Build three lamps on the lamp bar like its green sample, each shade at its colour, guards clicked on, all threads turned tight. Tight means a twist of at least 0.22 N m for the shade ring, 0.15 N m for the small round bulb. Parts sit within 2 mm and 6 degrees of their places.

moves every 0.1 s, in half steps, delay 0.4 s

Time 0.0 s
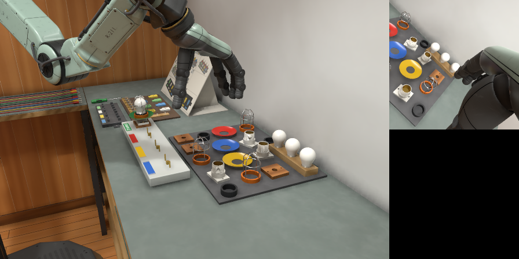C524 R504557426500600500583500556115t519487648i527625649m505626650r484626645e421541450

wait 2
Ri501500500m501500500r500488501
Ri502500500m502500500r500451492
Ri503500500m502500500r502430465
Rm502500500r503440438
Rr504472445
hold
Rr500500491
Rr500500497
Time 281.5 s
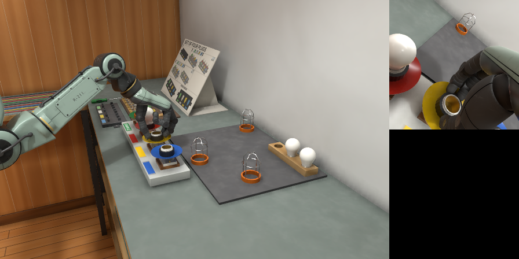C524 R467607493500600501597500524036t519529649i531584650m508584650r487551568e384582422

R500498502500566502500t500499500i501500500m500501500
Ri500501500
R500498500498506502500m500501500
Rt500499500i500502500m500501500
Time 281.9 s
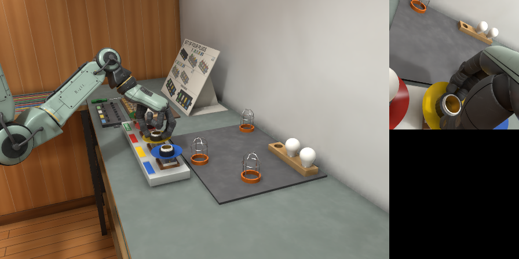C524 R467607493501600501597500478037t518529648i531585650m508584650r486551568e390581432

R500500500500498500500t500497500i500504500m500503500
Rt501495500i500504500m500504500r501498504
R500500500t501496500r501497507
R500498500500492500500t501498500i499500500r501497508
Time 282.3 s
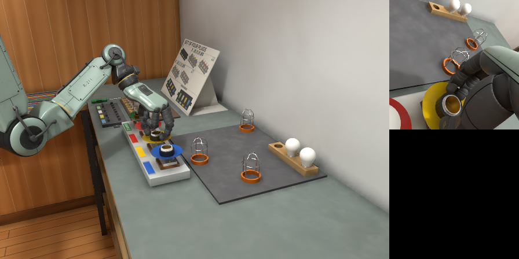C524 R467607493500600500591500458040t518527649i531586650m508586650r486551568e393581435

R500498500500460500500r500499507
R500498498500430500500r500500505
R498498496500424500500
R500498498500428498500
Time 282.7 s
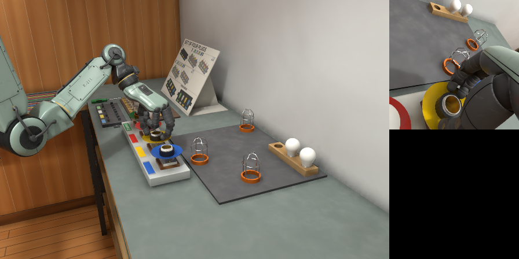C524 R467607493500600500591500459048t519523649i531590650m508589650r487549573e392581435

R500500500502430498500r500500501
R500500500502432500500
R500500498502436500500
R500500498502438498500
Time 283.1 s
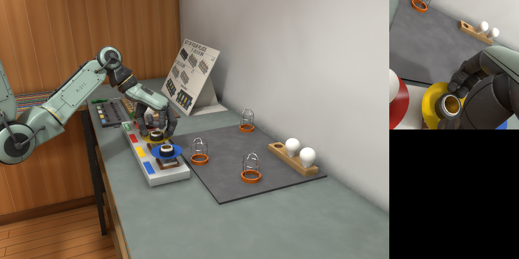C524 R467607493500600499599500512048t519522649i530589650m508589650r487548579e386582425

R500500498502436498500
R502500500500436500500
R502500500500436500500
R502500500500434500500
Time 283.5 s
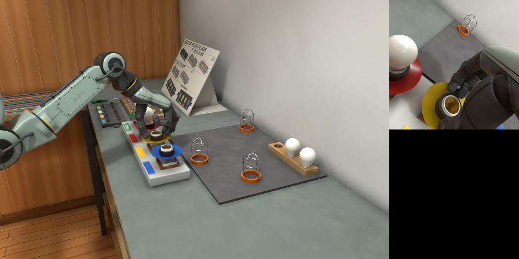C524 R467607493500600500581500558048t519522649i530589650m508590650r487548580e383582422

R502498498500430502500
R500500498500428502500t500503500i500497500m500496500
R500502500500428502500t500505500i500495500m500495500
R502502500500438502500m500495500
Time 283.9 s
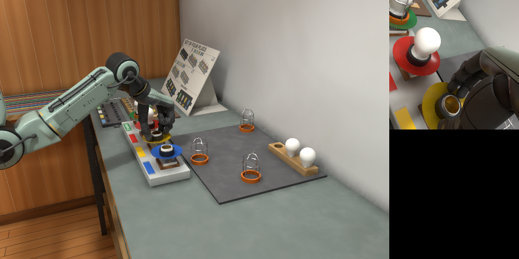C524 R467607493501600500543500590048t519522649i530589650m508590650r487548580e388582425

R502502500500456502500t500504500i500496500m500496500
Rt500501500i500499500m500499500
R498502498498508502500t501506499i500497499m500498499r500501498
R498502498498534500500t501511498i500495499m500496498r500500496
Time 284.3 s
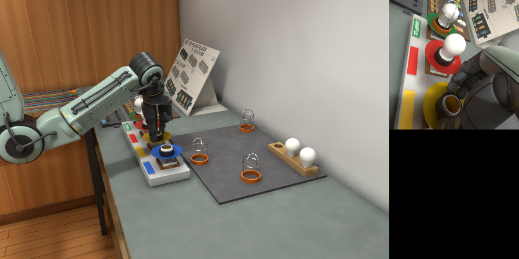C524 R467607493501600501497500600041t519526649i530586650m508586650r487548580e401580430

R498502500500560500500t501511498i499494499m500495498
R498500500500576500500t502512498i499493499m500493498r500500496
R498500500500576500500i499493499r500500497
R498500500500570498500r500500497
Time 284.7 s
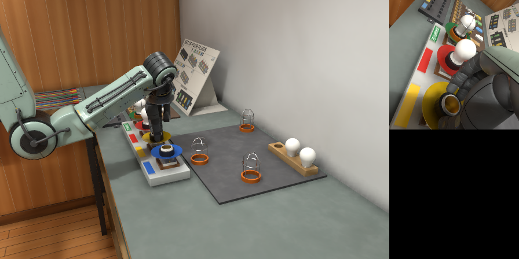C524 R467607493500600500495500600037t519528648i531585650m508584650r487549578e400580430

R498500500500568498500r500501497
R498500502500566498500
R498500502500564498500m500495499r500501497
R498500502500562500500
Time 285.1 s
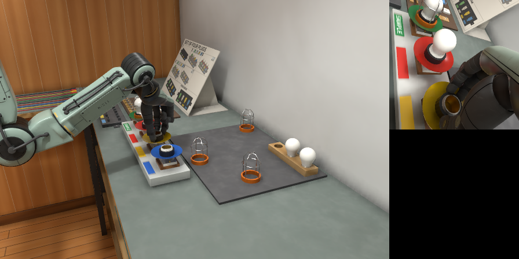C524 R467607492499600500543500590036t519528648i531584650m508583649r487548574e388582425

R498500500500564500500t502510498r500501497
R498500502500564498500i499494499
R498500502500564498500r500501498
R498500502500566500500t502509499m500495499r499501499
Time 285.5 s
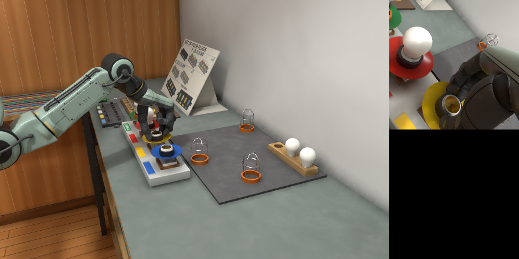C524 R467607493500600500580500560036t519528648i531584650m508583650r487550570e383582422

R500500502500570502500
R500500502500572502500t501505499i500496499m500497499
R500498502498574500500t500501500i500499500m500499500r501500500
R500496502498550500500t500500499i500501500m500501500
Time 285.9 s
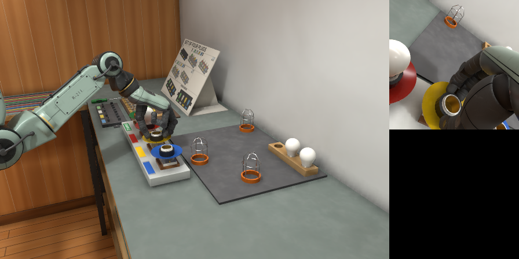C524 R467607493500600501600500509036t519528648i531585650m508583650r487551567e385582424

R500496502498490500500m500501500
R500498500498440500500t501500500i500502500m500501500
R498498496500424500500t500499500m500501500
R498498498502426500500t500496500i500504500m500504499
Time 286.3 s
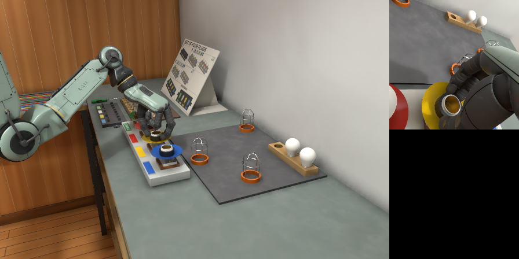C524 R467607493500600501593500462039t518527649i531585650m508584650r487551567e392581434

R500498500502430500500t500496500i500504500m500506499r500498505
R500500500500432498500m500505500r500497508
R500500500502434498500m500502500r500497508
R500498498502436500500r500499507
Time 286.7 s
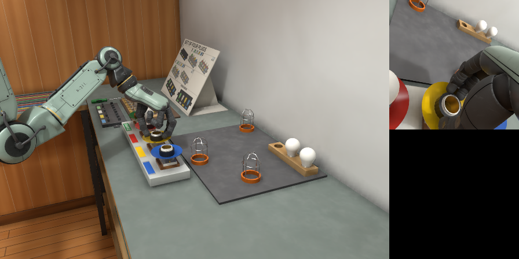C524 R467607492500600500600500504041t519526648i531587650m508585650r487551567e386582425

R502498498502438500500i500499500
R502500500502436500500r500501503
R500500500500436500500
R500500500500434500500
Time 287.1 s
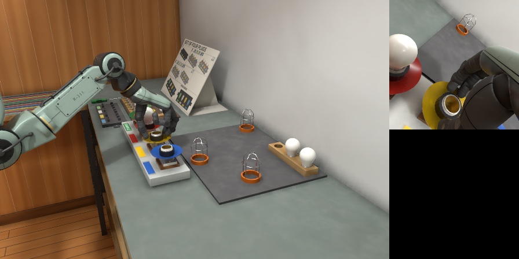C524 R467607493500600500585500553049t519522648i531590650m508591650r487548575e383582422

R502500500500430500500
R502500500500428502500t501503500i500496499m500498500
R502502500500428502500t501505500i500494499m500496500
R502502500500436502500i500495500m500496500
